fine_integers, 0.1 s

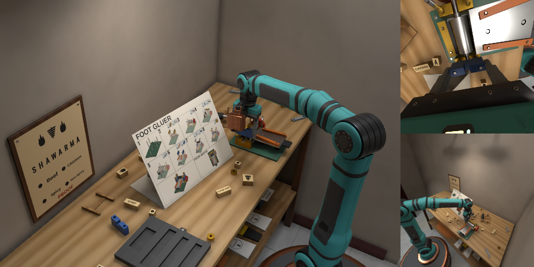R 521 -268 107, 0 0 -100, -100 0 0, 76. Base. Camera -43 1081 1110, 41 -70 -58, -86 -51 2
52121,-26798,10651,-22187,22205,3,7564,0,0,0

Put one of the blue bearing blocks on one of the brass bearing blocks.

52095,-26718,8618,-22184,22204,-4,6382,-10,-15,0
